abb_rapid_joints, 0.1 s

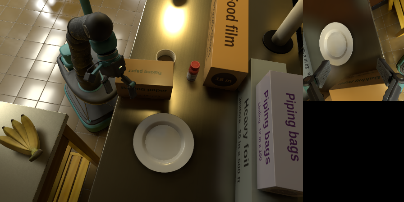R joints -5 16 33 -8 100 -115, 597 10 1086, 52 -10 -85, -78 -47 -42, 96. Torso joints 154. Camera 939 -105 1760, -35 25 -90, 56 83 1
MoveAbsJ [-4.5,16.0,33.2,-8.0,99.7,-115.4], vmax, fine, tool0;
g_MoveTo 96.0;
Set_torso [154.0];

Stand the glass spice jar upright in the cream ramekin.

MoveAbsJ [-9.9,16.6,31.2,-8.9,97.2,-126.2], vmax, fine, tool0;
